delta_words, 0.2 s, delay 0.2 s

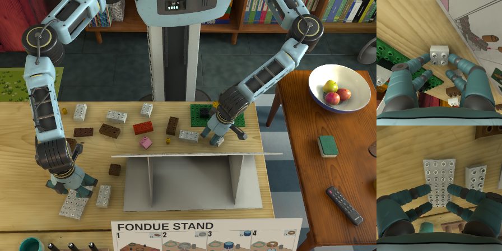R -298 961 413, 0 100 0, 97 0 -25, 24, tips 19 -21 109, 19 20 109, -19 20 109, -19 -21 109. L 121 976 626, -15 98 13, -65 0 -76, 29, tips 19 23 131, 19 -23 131, -19 -22 131, -19 21 131. Base. Camera 1001, 3 83 56, 100 -4 0

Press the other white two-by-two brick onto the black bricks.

R right 0 open 1t500500500i500500500m500500500r500500500 L up 3 close 17t500494499i500511497m500509498r500490498
